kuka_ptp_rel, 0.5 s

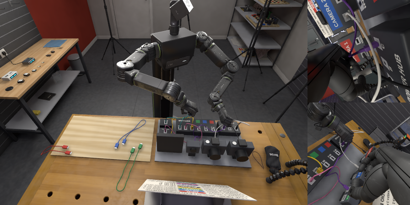R joints 101 51 -101 87 -61 57 146, 568 -193 257, -5 2 -100, 46 89 0, 8, tips 15 25 91, 15 54 92, 5 36 62, -9 33 55, -18 33 50. L joints 57 28 -87 89 -20 -59 20, 646 99 99, 76 54 -35, -59 81 -3, 3, tips 16 -26 90, 16 -44 92, 6 -38 52, -9 -36 47, -18 -35 43. Torso joints 845. Base. Camera 1067 -601 925, -68 28 -68, 42 91 -4

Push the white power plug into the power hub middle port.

R: GRIP(8.0)
L: PTP_REL {A1 -1.23, A2 -0.78, A3 -0.08, A4 -1.90, A5 -1.36, A6 0.82, A7 0.89}
L: GRIP(0.4)
L: SET_thumb({thumb_x -0.9, thumb_y -3.7, thumb_z -1.2})
L: SET_index({index_x 1.2, index_y 3.1, index_z -1.1})
